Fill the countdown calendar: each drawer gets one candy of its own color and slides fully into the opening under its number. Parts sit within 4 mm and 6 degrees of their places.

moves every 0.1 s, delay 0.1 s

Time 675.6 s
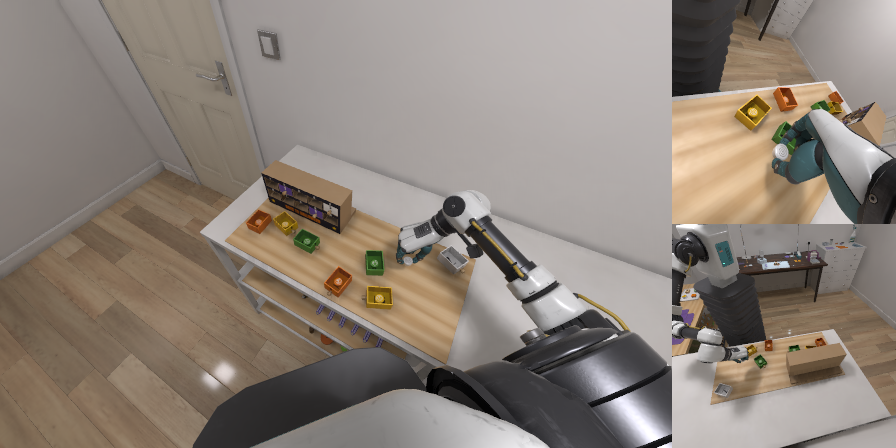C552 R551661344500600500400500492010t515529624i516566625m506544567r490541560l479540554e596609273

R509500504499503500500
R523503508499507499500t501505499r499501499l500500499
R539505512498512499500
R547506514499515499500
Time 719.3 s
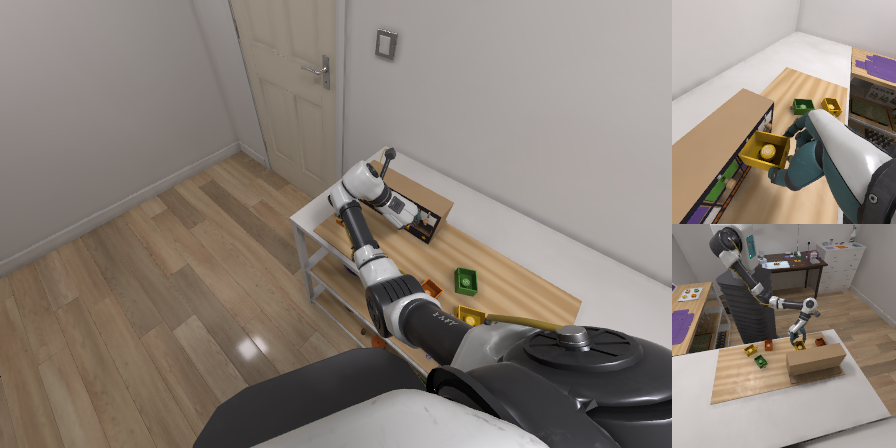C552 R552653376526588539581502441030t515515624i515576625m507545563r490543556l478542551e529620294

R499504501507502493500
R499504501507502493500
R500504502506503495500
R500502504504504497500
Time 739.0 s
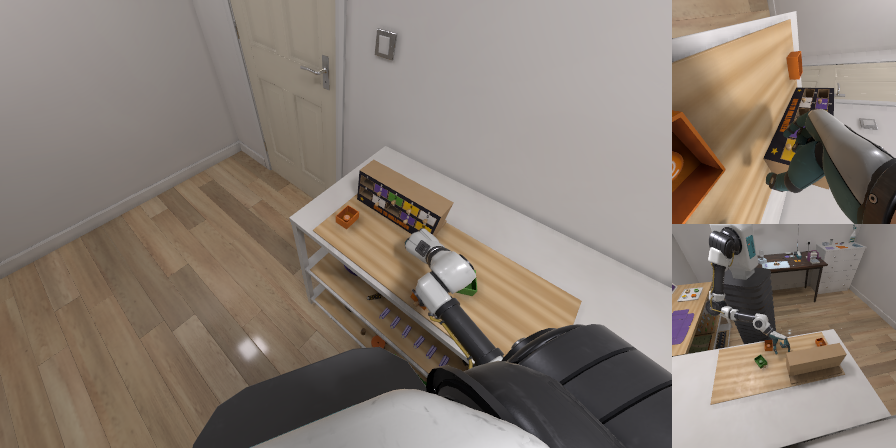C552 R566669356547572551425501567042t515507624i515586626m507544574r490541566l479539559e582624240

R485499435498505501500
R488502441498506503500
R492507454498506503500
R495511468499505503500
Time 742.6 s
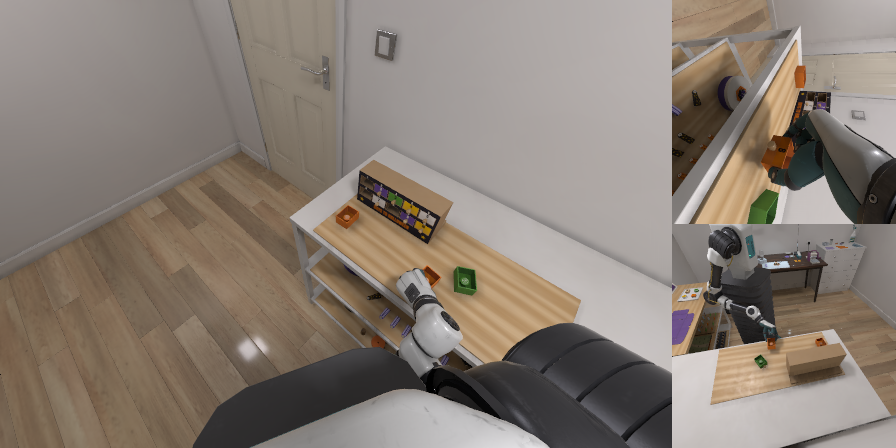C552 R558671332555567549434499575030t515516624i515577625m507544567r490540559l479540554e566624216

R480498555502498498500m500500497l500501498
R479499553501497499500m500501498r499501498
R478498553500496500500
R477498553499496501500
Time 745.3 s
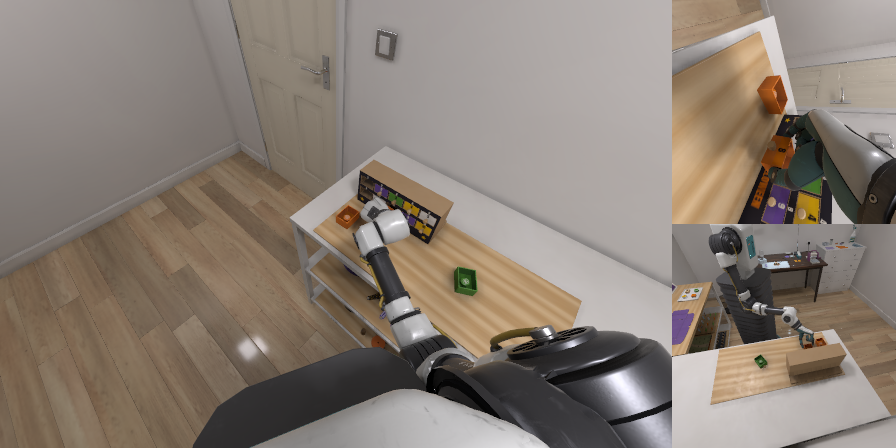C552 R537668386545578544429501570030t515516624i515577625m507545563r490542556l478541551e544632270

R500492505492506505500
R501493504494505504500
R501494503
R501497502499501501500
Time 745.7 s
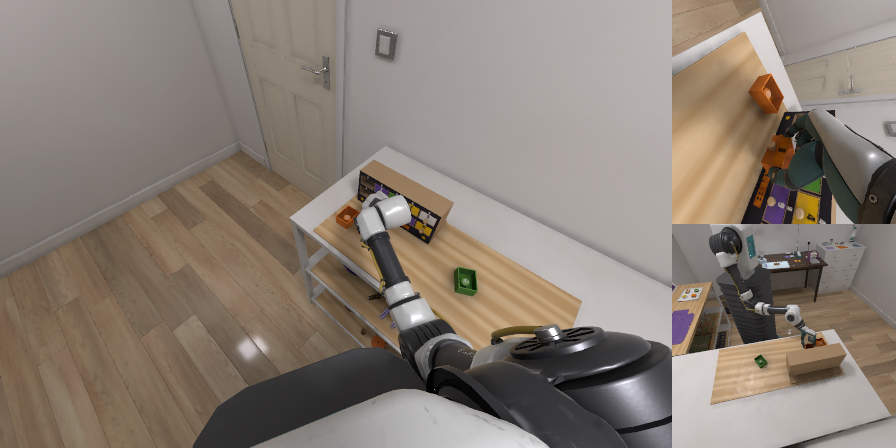C552 R537666388542584533434504575030t515516624i515577625m507545563r490542556l478541551e544630277

R500496502
R499495502
hold
R499498501502500499500
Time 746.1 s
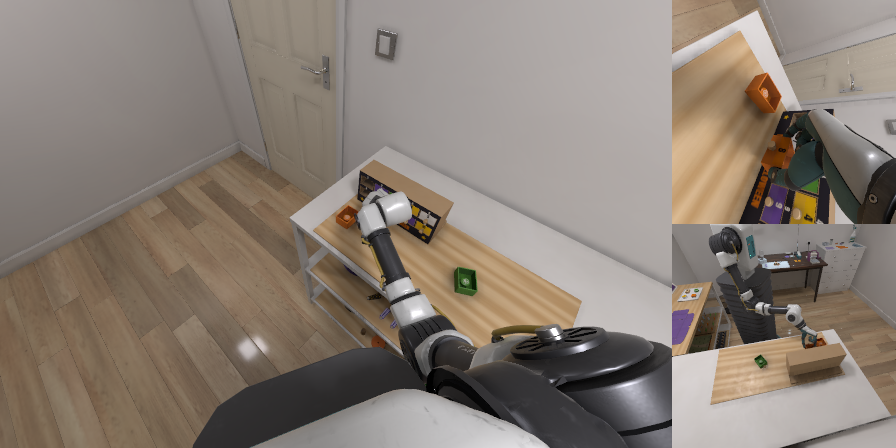C552 R538665389542585532434504575030t515516624i515577625m507545563r490542556l478541551e544629278

R500501500504499496500
R500504500507499494500
R500505499507499493500
R501505499507498494500
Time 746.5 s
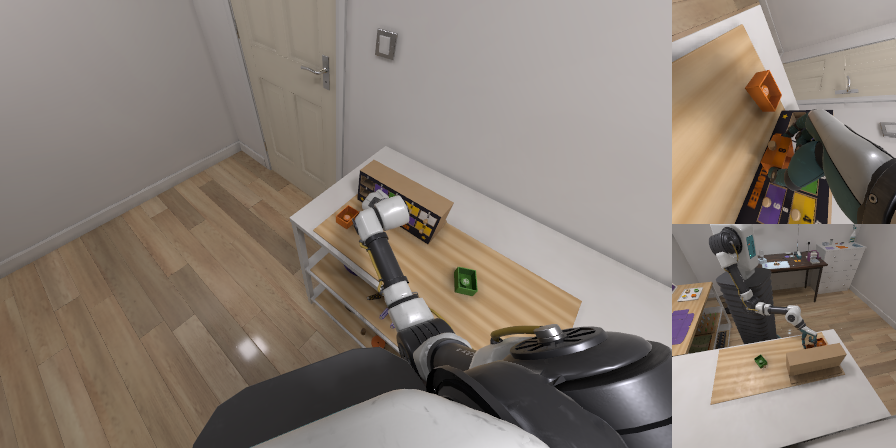C552 R538666390546580538434503575030t516515624i515576625m507545563r490542556l478541551e543630277

R502504499507497494500
R503504500506496495500
R504502500504496497500
R506500501503495498500
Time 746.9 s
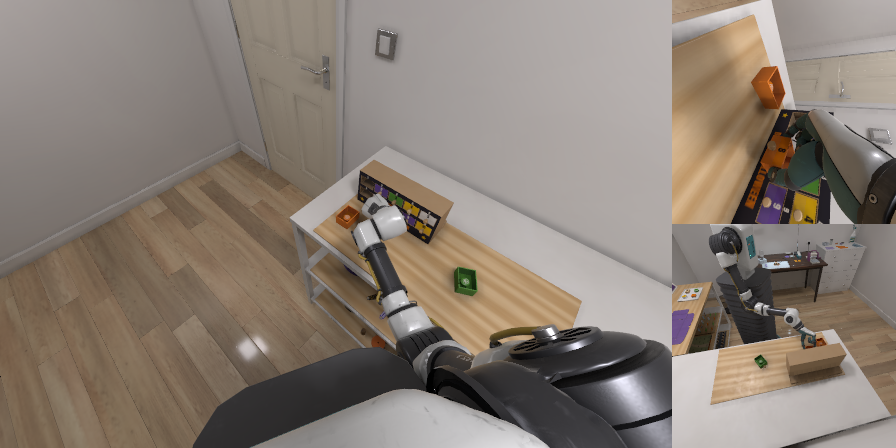C552 R539668390550574546431502572030t516515624i515576625m507545563r490542556l478541551e542631274

R506499501502496499500
R505499502501497499500
R504499503500498500500
R505499503500498500500
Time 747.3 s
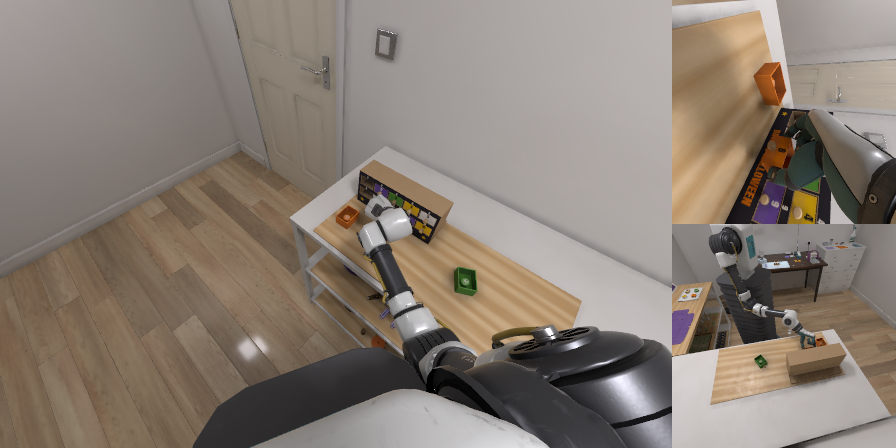C552 R541669391549572550428501569030t516515624i515576625m507545563r490542556l478541551e545631273

R505498503500498500500
R505498503
R504498504500499500500
R504498504
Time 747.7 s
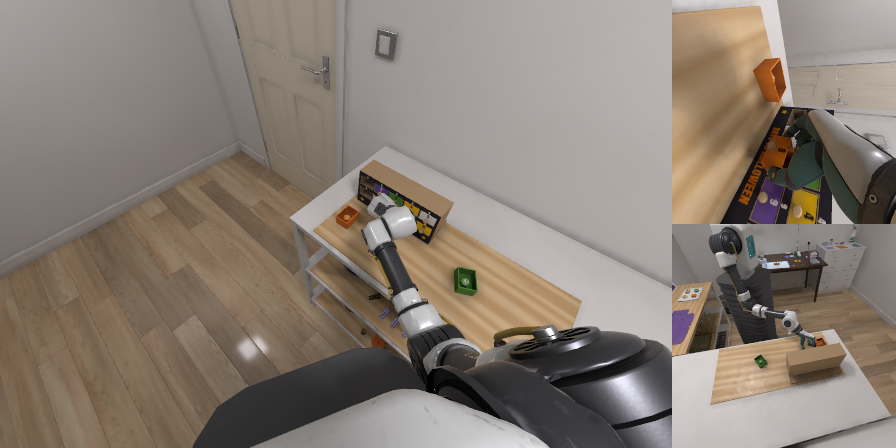C552 R543669393547572550426501567030t516515624i515576625m507545563r490542556l478541551e547631275

R504498504
R503498503
Rt499515498r500501500l500501500
hold
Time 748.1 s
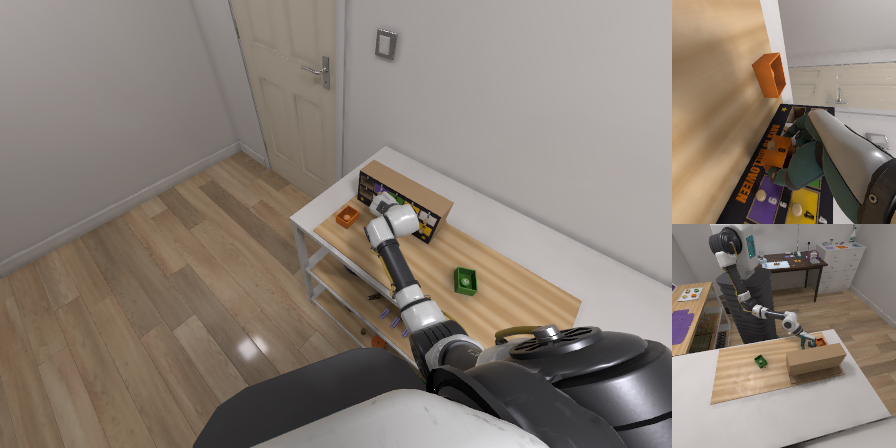C552 R545669394547572551426501567030t516515624i515576625m507545563r490542556l478541551e549630276

hold
Rt500512498i501488498
Rt500505500i500495500
Rt500499500i500501500
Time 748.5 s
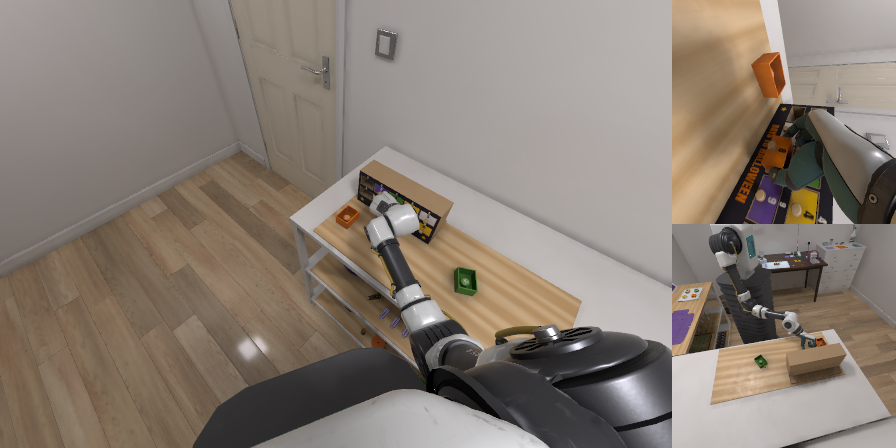C552 R545669394547572551426501567030t514515624i515577625m507545563r490543556l478542551e549630276

Rt500497500i500503500
Rt500495500i500505500
Rt501493500i501508500m500499504r500500503l501498502
Rt501495500i501506500m500500506r500499504l500499503
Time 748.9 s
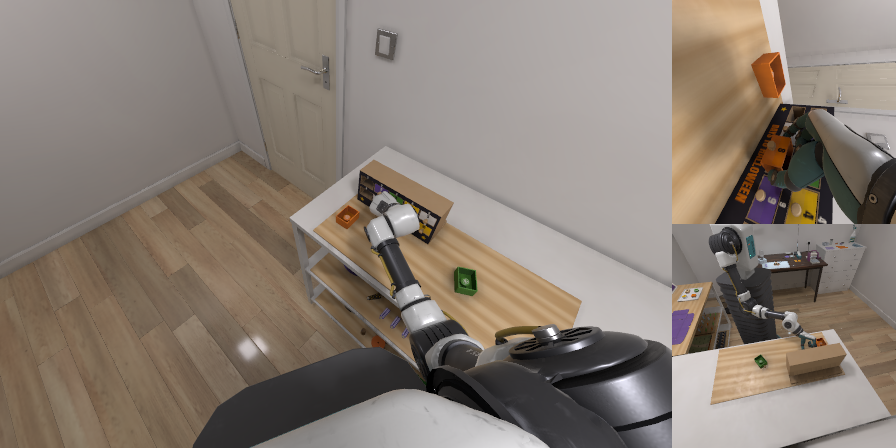C552 R545669394547572551426501567036t514511625i514581626m507545563r490543556l478542551e549630276

Rt500498500i500503500m500500506l501498505
Rm500500506r500498506l500499503
R495499494m500499505
R490500488r500499505l500500502
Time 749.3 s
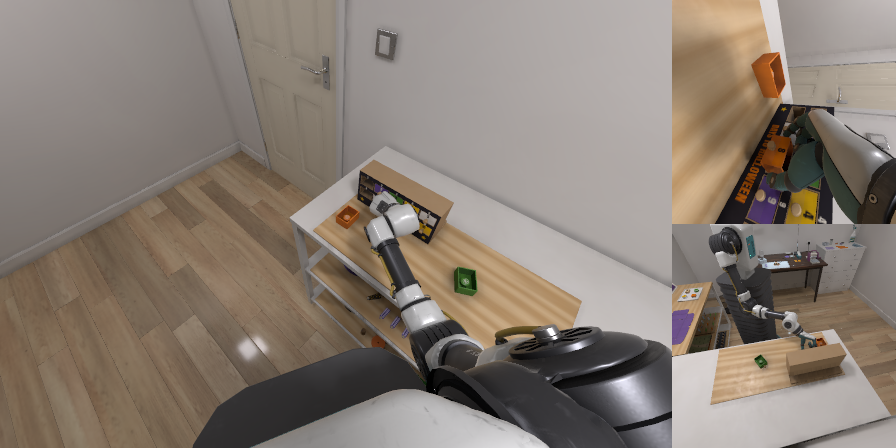C552 R545669394547572551426501567042t515508625i515586626m507544571r490541562l478540556e549630276

R488502480m500500502r500500502
R491503475
R500504473r500500501l501500502
R510503477
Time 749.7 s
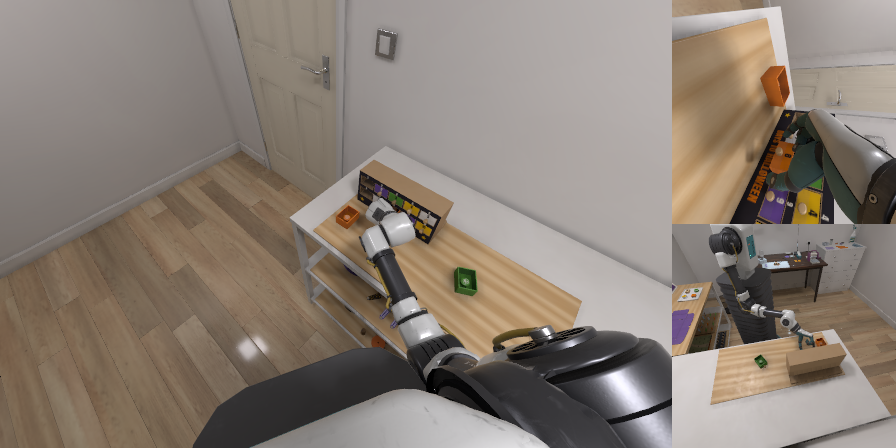C552 R541670387547572551426501567042t514508625i515585626m507544574r490540565l478540558e547632270

R516502487
R516500497l500499501
R515499508
R515499514
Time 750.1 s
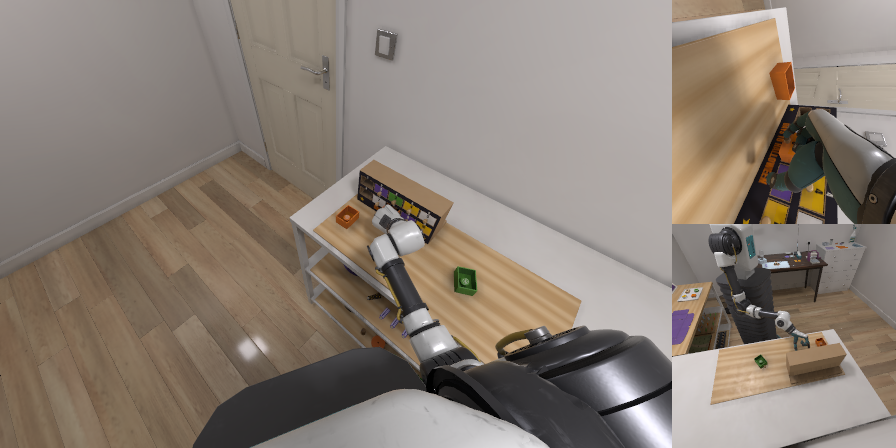C552 R547671383547572551426501567042t514508625i515585626m507544574r490540566l479539559e552633265

R513498515
R510498512
R505498506
hold
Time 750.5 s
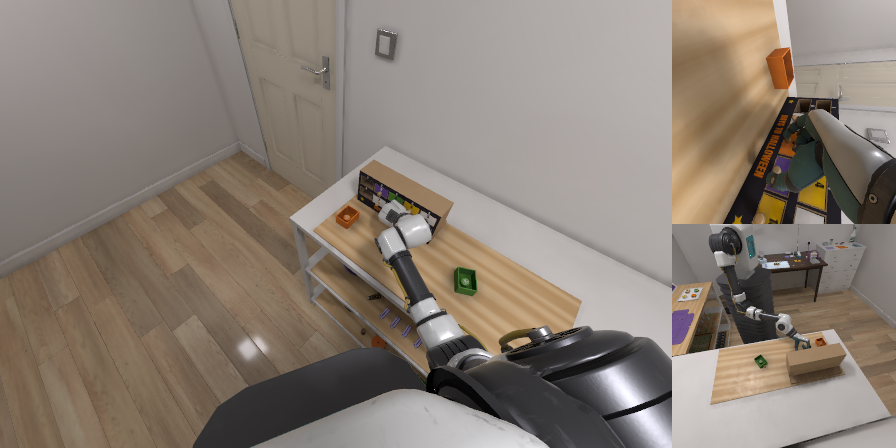C552 R552671388547572551426501567042t514508625i515586626m507544574r490540566l478539560e556631270

hold
R493497491501500500500
R489496484503501501500t500499500i500500499
R494498478509502505500
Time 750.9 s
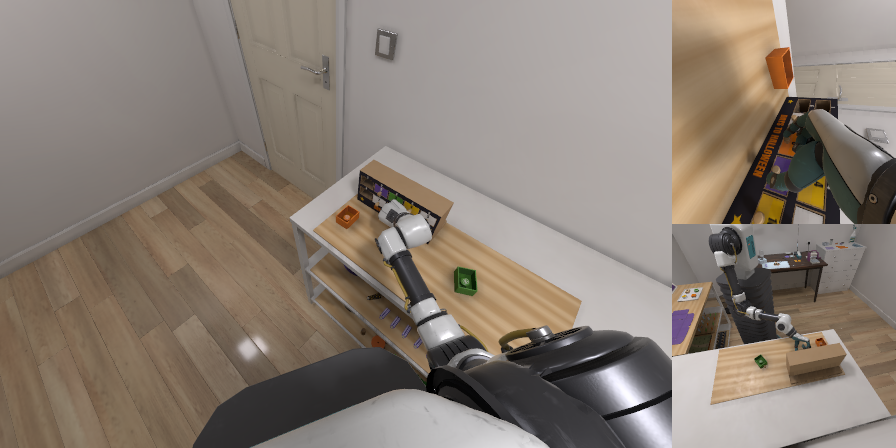C552 R551671387547572551426501567042t514508625i515586626m507544574r490540566l478539560e556631269

R504501479515502509500i500501500
R514505480518498510500
R519505483517494510500
R517505487512491507500
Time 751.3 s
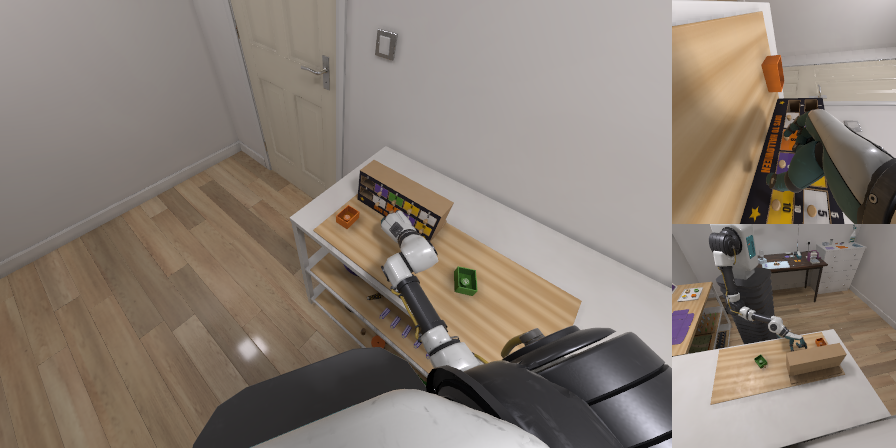C552 R553671380540566564427481565043t514507625i515587625m507544574r490540566l478539560e560632258

R512503491507491505500
R508501493504492503500
R508501494502492502500
R508501493502492501500
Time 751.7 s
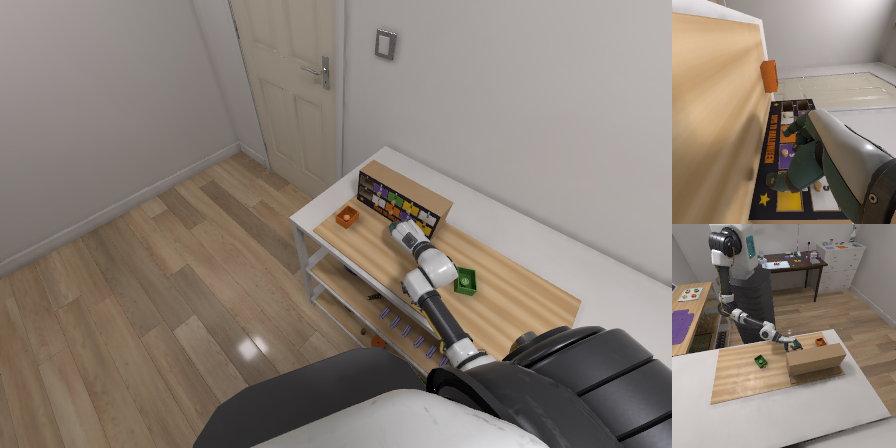C552 R557673377527562574422470554043t514507625i515587625m507544574r490540566l478539560e570630253

R508500494501492501500
R508501494500493501500
R505499495499493501500
R505500494498493501500
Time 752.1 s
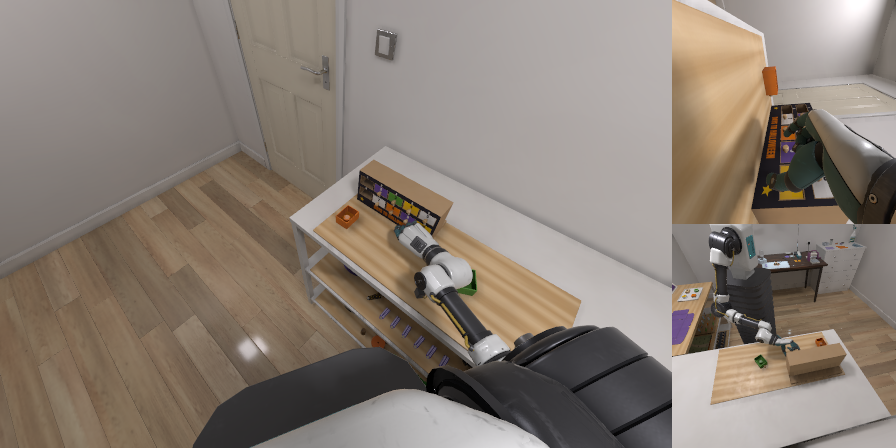C552 R560673375519561577417468546043t514507625i515587625m507544574r490540566l478539560e580626252

R504499495498493501500
R505499495498493501500
R505500494498493501500
R505499494498493501500
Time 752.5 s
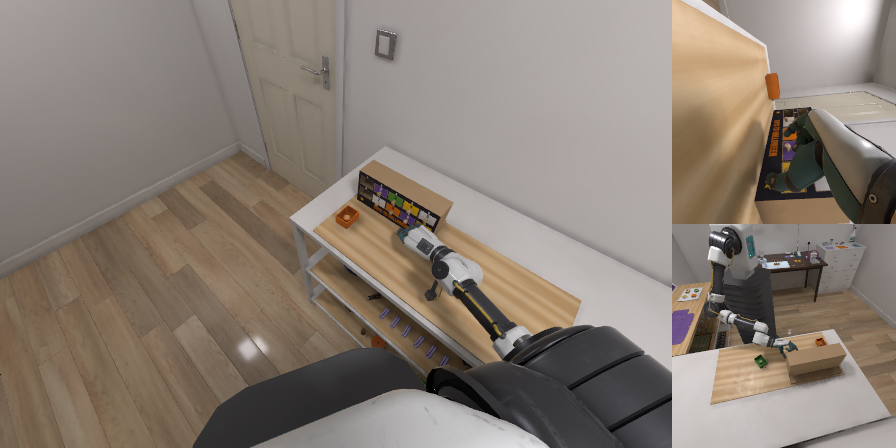C552 R562674373511563577414468539043t514507625i515587625m507544574r490540566l478539560e589620254

R507497493496491501500
R511496491493487501500
R515495489490484501500
R521493487486482502500
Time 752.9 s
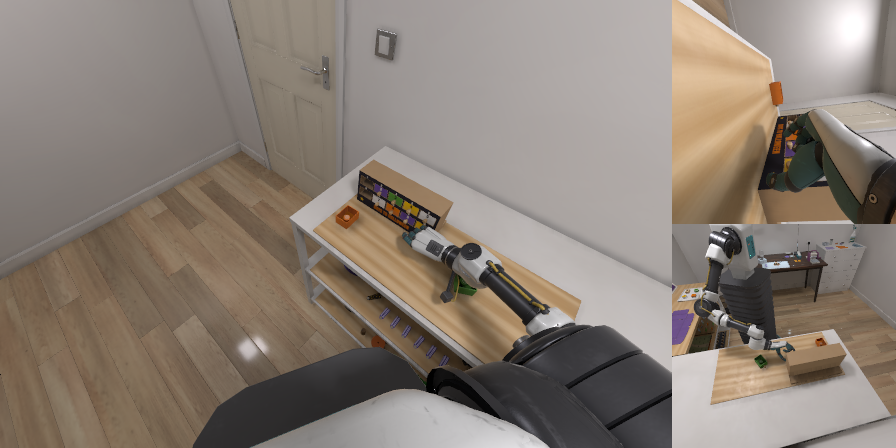C552 R566674369501568574409469529043t514507625i515587625m507544574r490540566l478539560e600610259

R526492484480481501500
R532490480474483499500
R535489477470486497500
R537489476467491496500
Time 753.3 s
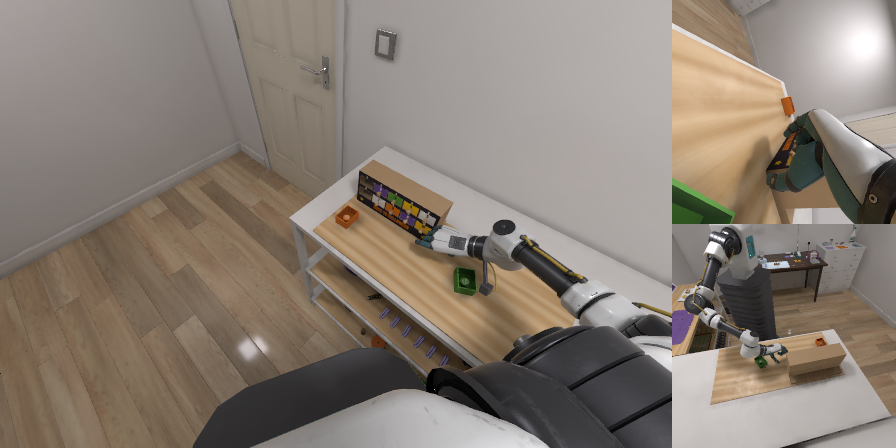C552 R576672362486584552404475515043t514507625i515587625m507544574r490540566l478539560e608598266

R537490475466496494500
R536492474466500493500
R533495474468503492500
R528500477473504493500
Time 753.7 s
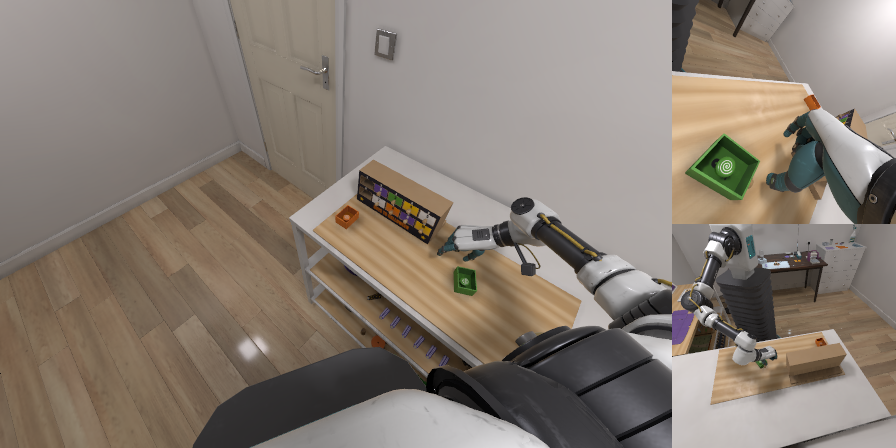C552 R590670351490599511402489518043t514507625i515587625m507544574r490540566l478539560e611591272

R520505482480505494500
R511506487487504496500
R504503493
hold
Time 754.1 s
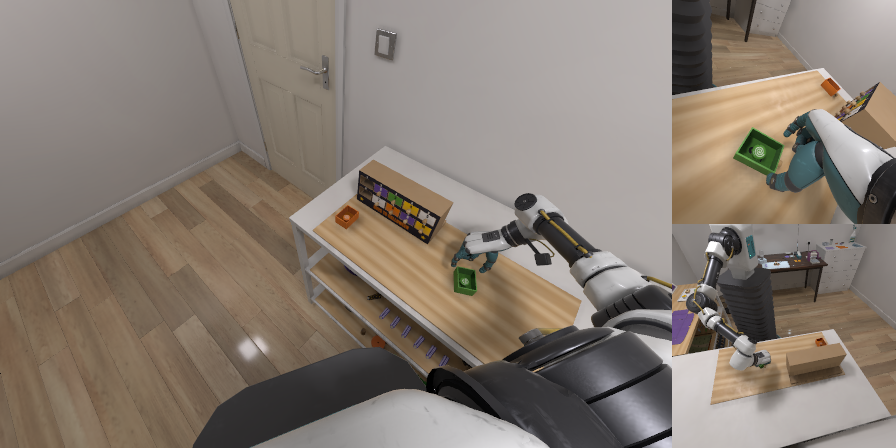C552 R598672344497599487403500524043t514507625i515587625m507544574r490540566l478539560e608593275

hold
hold
R498508500
R498516500
R497518499
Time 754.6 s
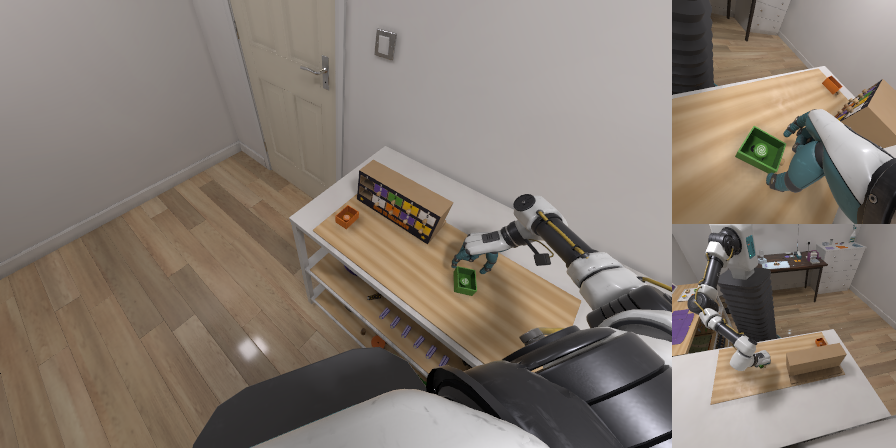C552 R598674344497599487403500524043t514507625i515587625m507544574r490540566l478539560e607594276

R498512499500500500500
hold
R499501498
R499498499
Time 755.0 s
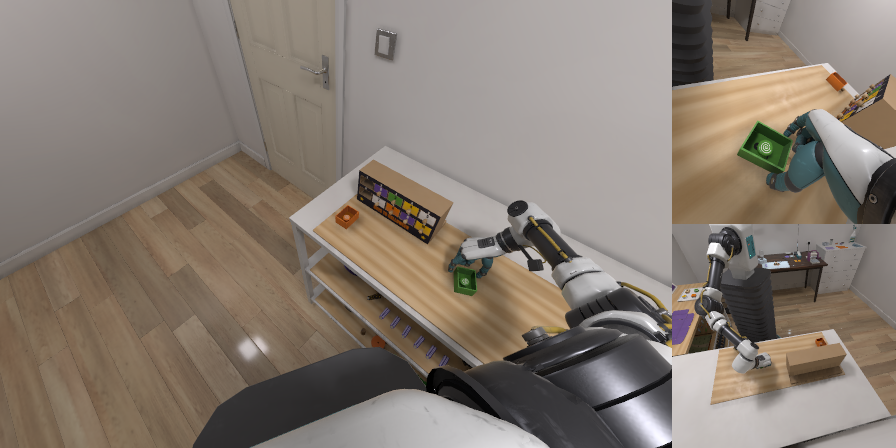C552 R598679344497599486403500524043t514507625i515587625m507544574r490540566l478539560e603599277

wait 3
Rt500505500i500494500
Rt500511500i500488500
Ri500488500
Rt500510500i500488500
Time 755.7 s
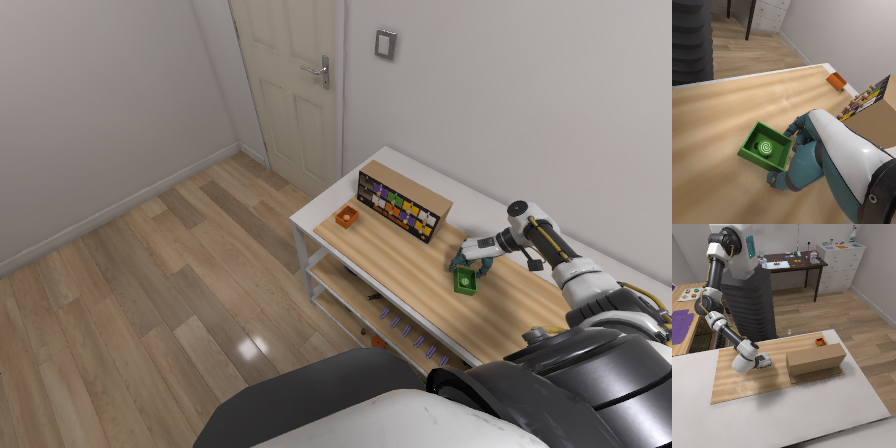C552 R598679344497599486403500524036t514511625i515581625m507544574r490540566l478539560e603599277

Rt501500500i501497500
Rt501506499i501492499m500500498r500500498l501501498
R499499499t501512498i502488497m500500497r500500497
Rt501514498i502487498m500500497l501500497
R498497499499500500500t501517497i502485497m500500497r500500497l501500497
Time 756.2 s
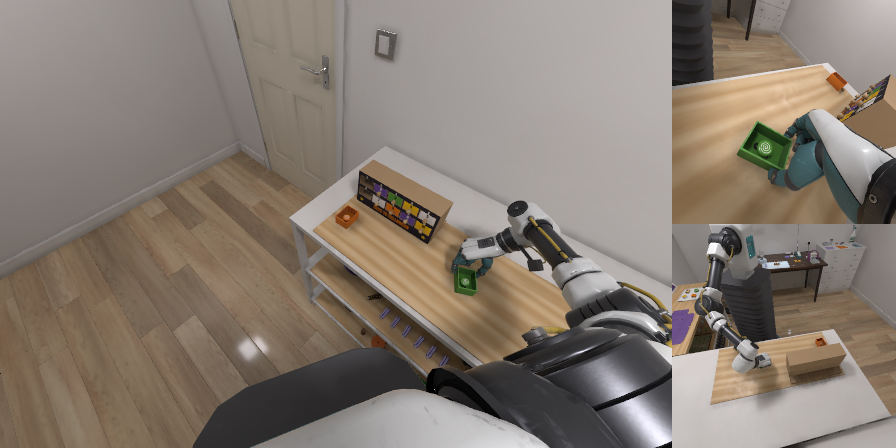C552 R598679344497599486403500524031t515514625i515576625m507544572r490540564l479540558e603599277

R498488500495501500500m500500497r500500497
R495477500490501501500m500500497r500500497l500500498
R484468501487501501500t500515498m500500497r500500497l500500498
R470466500487501501500
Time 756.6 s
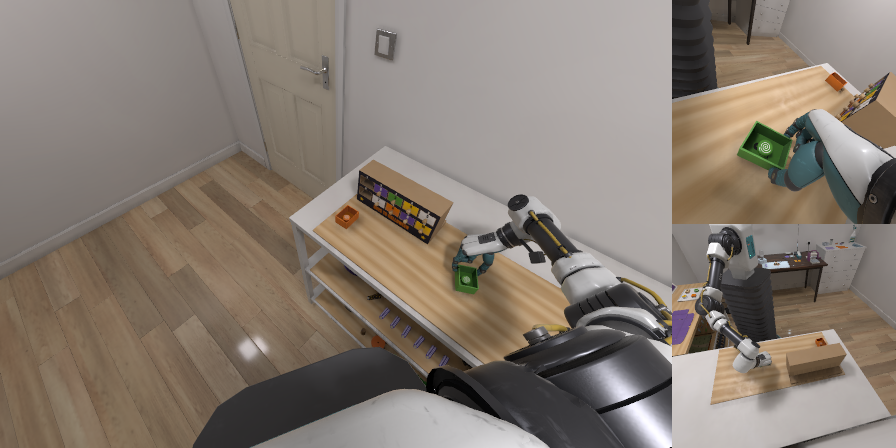C552 R597674343496598478403501525030t515515624i516576625m507544568r490540561l479540555e603599279

R459467499493500500500m500500497r500501497l500501498
R457470498500499500500
R463475496508499500500t502515498m500500497r500501498l500501498
R472481495512499500500
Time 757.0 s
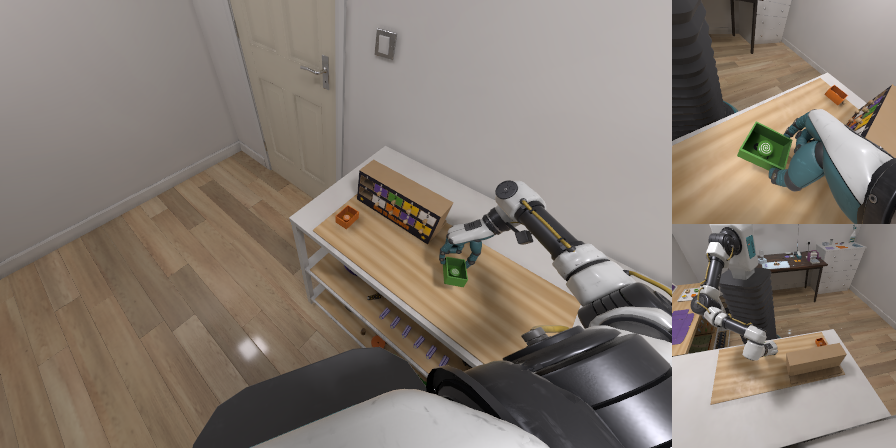C552 R582662343496596472403503525030t514515624i516576625m507544565r490541558l479540553e606596277

R483488495510500500500m500501498r500501498l500501499
hold
hold
R499499501500500501500r499502499
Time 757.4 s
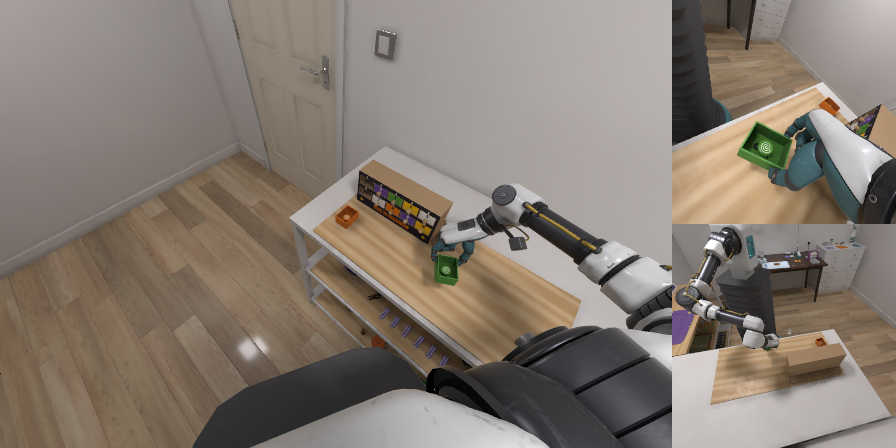C552 R576658342496598482403501525030t515515624i516576625m507545563r490542556l478541551e613586274

hold
hold
R499499499 B501501500
B504503499
